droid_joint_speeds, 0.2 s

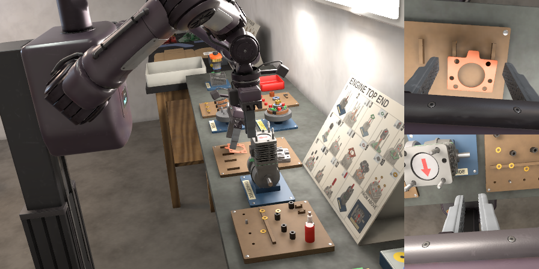R joints 128 22 -116 110 -67 28 -5, 434 -63 200, 1 0 -100, 1 -100 0, 18. L joints 109 43 -133 98 -70 23 139, 420 271 40, -29 0 -96, 1 100 -1, 88. Torso joints 752. Base. Camera 278 -1108 630, 3 93 -38, 99 -8 -11

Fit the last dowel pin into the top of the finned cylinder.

[-0.22, 0.43, -0.25, 0.47, 0.15, -0.51, -0.02, 0.83, 0.00, 0.00, 0.00, 0.00, 0.00, 0.00, 0.00, 0.20, 0.000, 0.000, 0.000, 0.00]
